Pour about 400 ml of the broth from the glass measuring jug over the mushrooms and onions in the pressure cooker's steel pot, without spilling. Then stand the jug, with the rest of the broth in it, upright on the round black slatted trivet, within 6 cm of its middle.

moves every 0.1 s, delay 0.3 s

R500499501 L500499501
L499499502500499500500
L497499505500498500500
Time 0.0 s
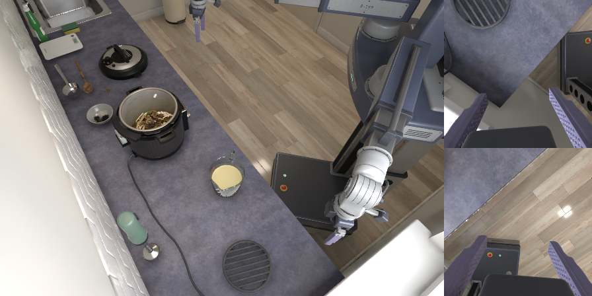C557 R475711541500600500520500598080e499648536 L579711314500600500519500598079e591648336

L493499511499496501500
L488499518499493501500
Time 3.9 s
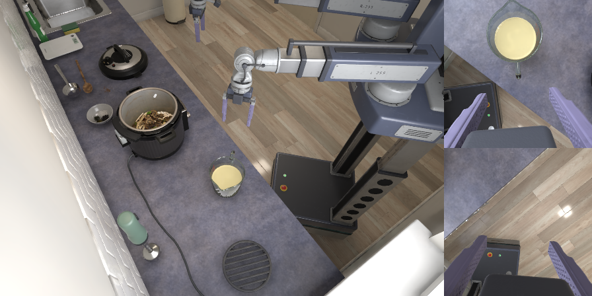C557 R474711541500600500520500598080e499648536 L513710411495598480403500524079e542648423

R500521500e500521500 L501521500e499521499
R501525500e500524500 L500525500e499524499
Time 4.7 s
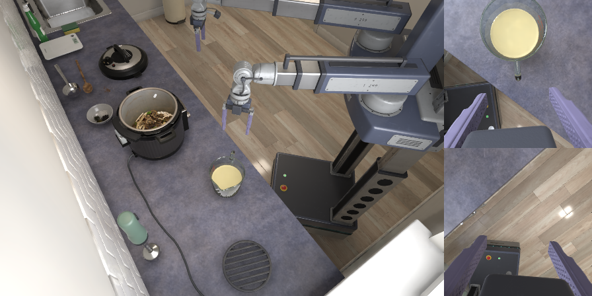C557 R474725541500600500520500598080e499662536 L513724411495598481403500524079e542662423

R500530500e500524500 L501529500e499524499
R500530500e500524500 L501529500e500524500
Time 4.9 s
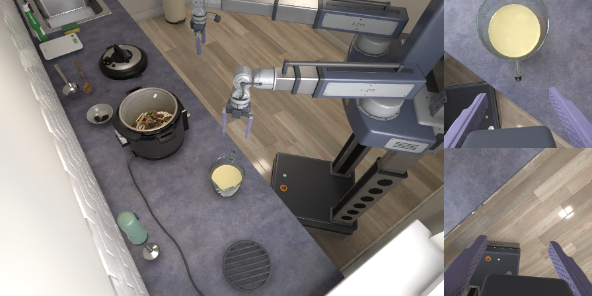C557 R475730541500600500520500598080e499667536 L513729411495598481403500524079e542667422

R501529500e500524500 L500529500e499524500
R501529500e500524500 L500529500e499524500
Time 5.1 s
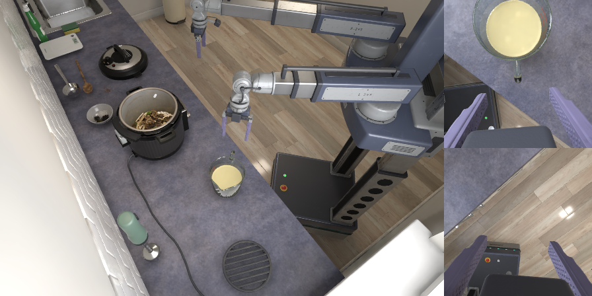C557 R474735541500600500520500598080e499672536 L513734411495598481403500524079e542672422

R501529500e500524500 L501529500e499524500
R501530500e500524500 L501530500e500524499
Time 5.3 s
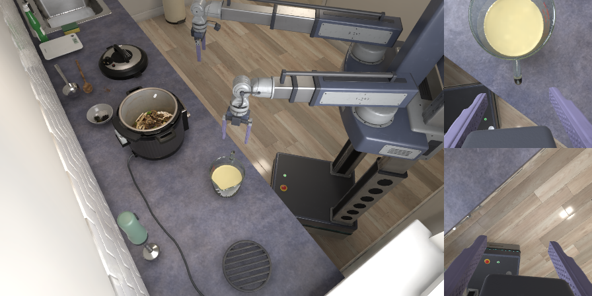C557 R474740541500600500520500598080e499677536 L513739411495598481403500524079e542677422

R501530500e500524500 L501529500e499524499
R500529500e500524500 L500529500e499524500
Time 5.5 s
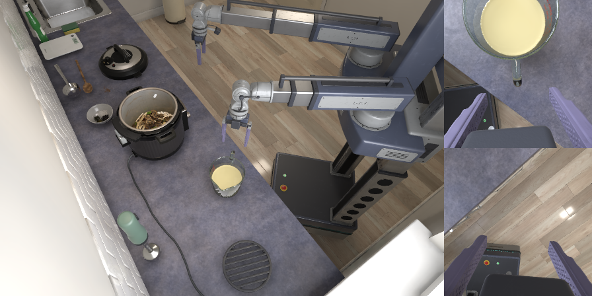C557 R474745541500600500520500598080e499682536 L513744411495598481403500524079e542682422

R500529500e500524500 L500529500e499524500
R500529500e500524500 L501529500e499524500
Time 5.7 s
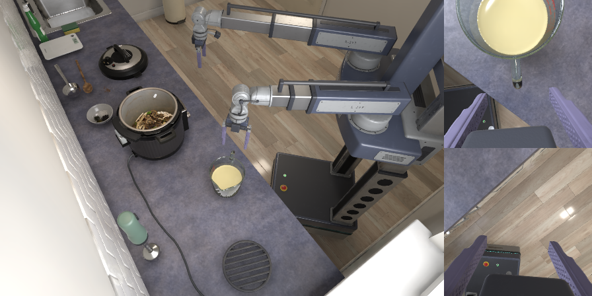C557 R474750541500600500520500598080e499687536 L513749411495598481403500524079e542687422

R501530500e500524500 L501529500e500524499
R501529500e500524500 L501529500e499524500
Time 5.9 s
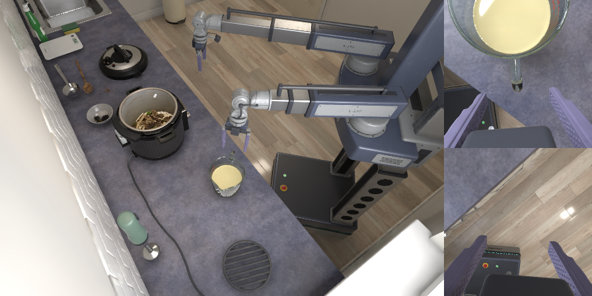C557 R474755541500600500520500598080e499692536 L513754411495598481403500524079e542692422

R501529500e500524500 L500529500e499524500
R500529500e500524500 L500528500e499524500
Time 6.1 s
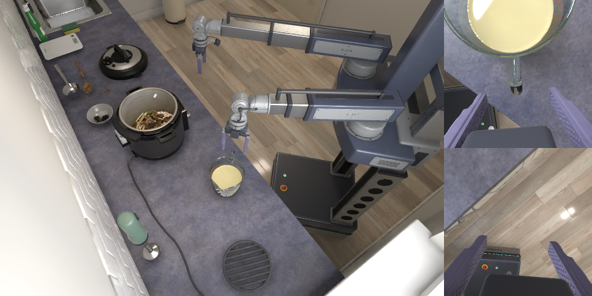C557 R474760541500600500520500598080e499697536 L513759411495598481403500524079e542697422

R500526500e500524500 L501526500e500524501
R501521500e500522500 L501521500e500522502
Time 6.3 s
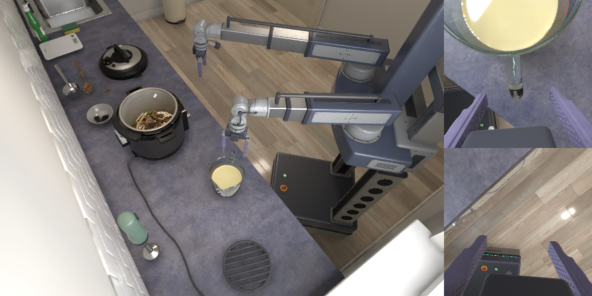C557 R474765541500600500520500598080e499702536 L513764411495598481403500524079e542702422

R501515500e500516500 L501515500e500516501
R501507500e500508500 L500507500e499508500
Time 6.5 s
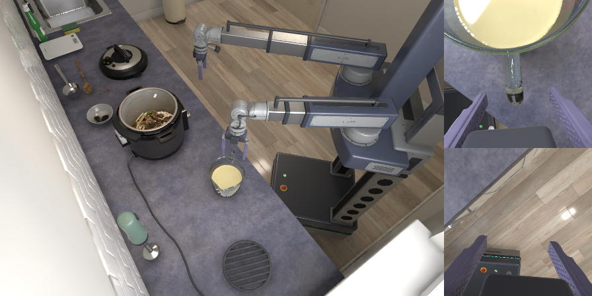C557 R474770541500600500520500598080e499707536 L513769411495598481403500524079e542707422

hold
hold
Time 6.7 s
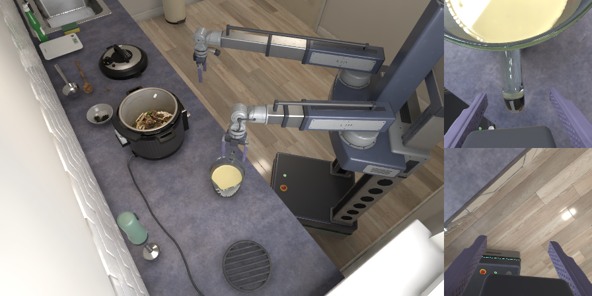C557 R474775541500600500520500598080e499712536 L513773411495598480403500524079e542712423

hold
hold
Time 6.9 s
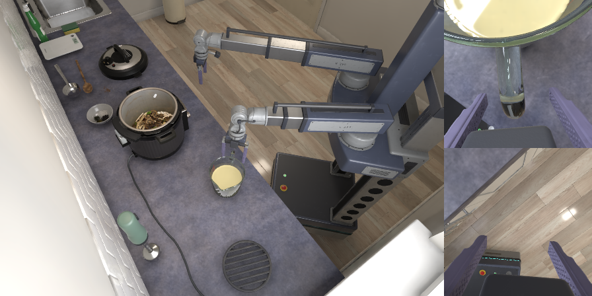C557 R474777541500600500520500598080e499714536 L513776411495598480403500524079e542714423

L500499497500500500460
L499499493
L497499486
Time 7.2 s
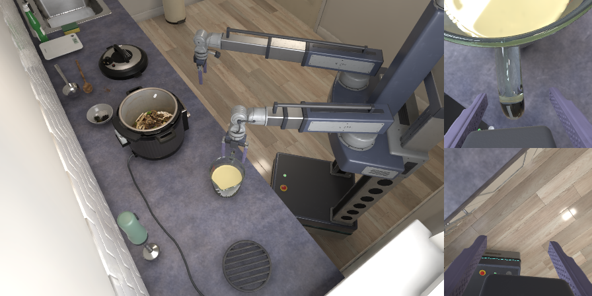C557 R475777541500600500520500598080e499714536 L513775411495598480403500524079e542714423

L496499481
L495499477
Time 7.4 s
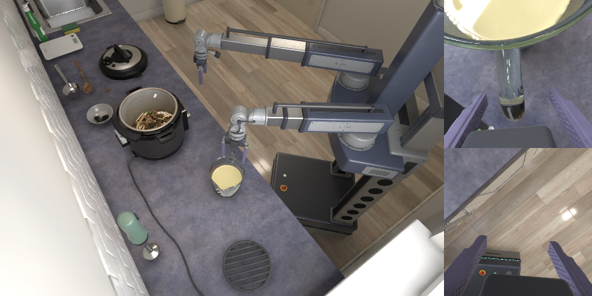C557 R475777541500600500520500598080e499714536 L513775410495598480403500524079e542714423

L495499477
L496499483
